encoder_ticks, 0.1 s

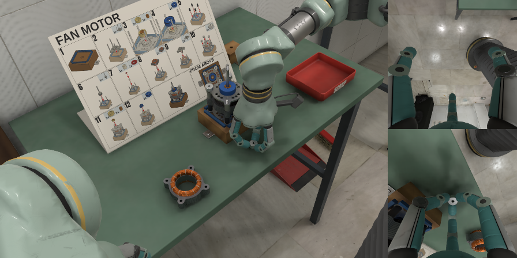R joints 84 41 -94 104 -128 100 125, 489 -200 27, 0 0 -100, 5 100 0, 14, tips 0 -14 146, 14 8 146, -13 8 145. L joints 114 43 -104 85 -112 115 -88, 539 290 231, 0 0 -100, 0 -100 0, 142, tips 0 82 147, 71 -41 147, -71 -41 147. Torso joints 349. Base. Camera 377 362 676, 29 -63 -72, -93 -35 -7
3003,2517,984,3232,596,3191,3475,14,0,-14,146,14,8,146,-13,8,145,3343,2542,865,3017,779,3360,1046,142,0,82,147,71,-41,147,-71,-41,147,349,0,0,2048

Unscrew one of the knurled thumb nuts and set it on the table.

2989,2514,982,3226,590,3182,3480,0,0,-7,142,3,3,140,-5,3,141,3344,2542,864,3017,779,3360,1046,142,0,82,147,71,-41,147,-71,-41,147,349,0,0,2048
